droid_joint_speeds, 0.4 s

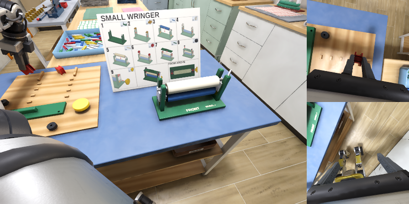R joints 129 50 -93 124 -54 98 -105, 297 -168 1120, 0 0 -100, 0 -100 0, 110. L joints 123 89 -123 51 -111 91 -88, 242 772 959, -23 29 -93, 76 65 1, 22. Torso joints 394. Base. Head 32 47. Camera 108 42 1266, 58 36 -73, 53 -85 0

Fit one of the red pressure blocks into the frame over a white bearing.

[0.00, 0.00, 0.00, 0.00, 0.00, 0.00, 0.00, 0.00, 0.21, 0.38, 0.48, 0.94, 0.40, 0.53, 1.29, 0.92, 0.000, 0.000, 0.000, 0.000, 0.00, 0.00]
